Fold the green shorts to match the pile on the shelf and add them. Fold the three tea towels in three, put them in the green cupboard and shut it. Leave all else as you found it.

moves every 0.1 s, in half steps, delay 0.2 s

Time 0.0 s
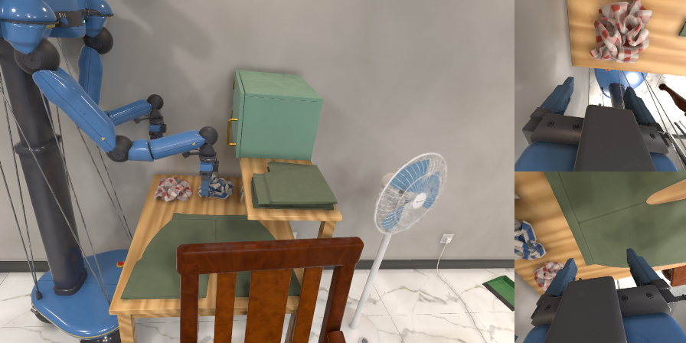C528 R466677534500600500502500400094e389630513 L392677619500600500502500400094e318642602

hold
E490504
E465513
E433525
E407535
E399538
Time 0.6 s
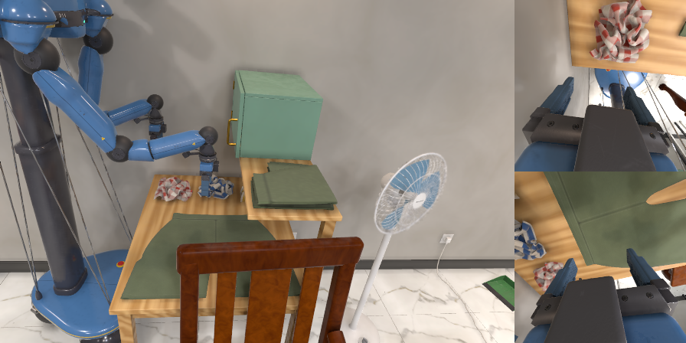C528 R466677534500600500502500400094e389630513 L392677619500600500502500400094e318642602

E410533
E440522
hold
hold
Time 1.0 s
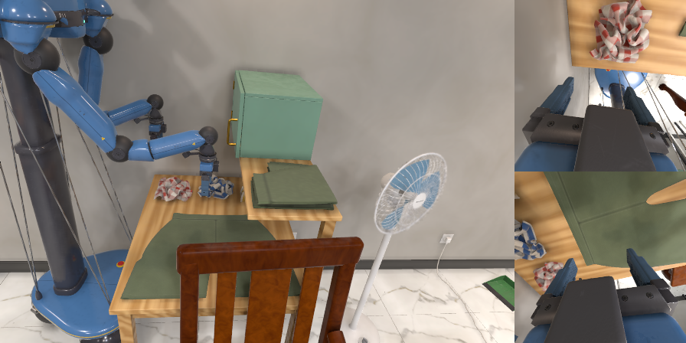C528 R466677534500600500502500400094e389630513 L392677619500600500502500400094e318642602

hold
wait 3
E499501
E485503
E458508
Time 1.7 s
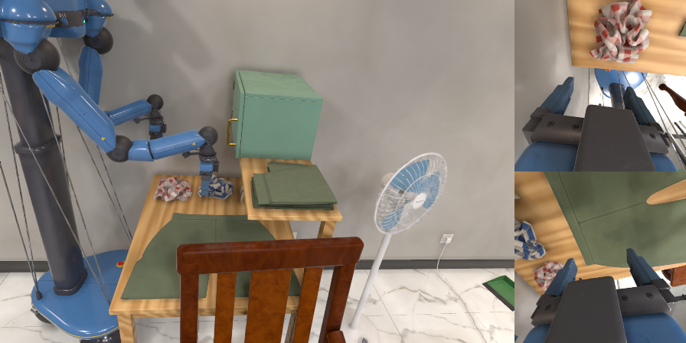C528 R466677534500600500502500400094e389630513 L392677619500600500502500400094e318642602

E425514
E400519
E390521
E399519
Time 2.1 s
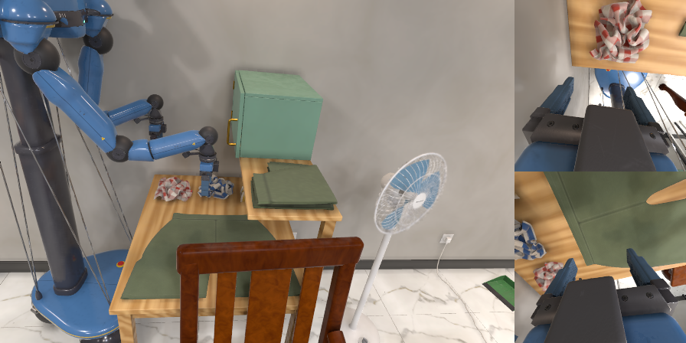C528 R466677534500600500502500400094e389630513 L392677619500600500502500400094e318642602

E427514
hold
hold
hold
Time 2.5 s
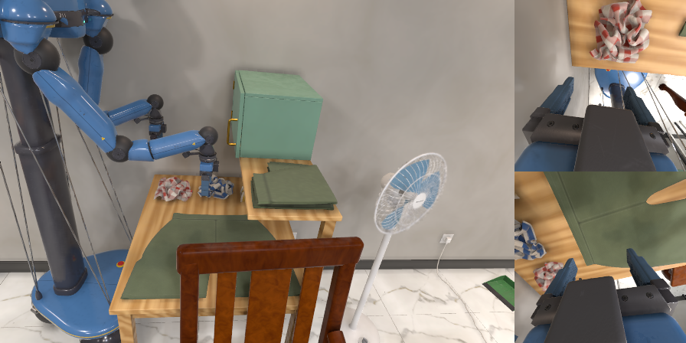C528 R466677534500600500502500400094e389630513 L392677619500600500502500400094e318642602

hold
hold
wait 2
R499488490500500494500 L514488492500500494500
R498476477500502489493 L530476485500500489493
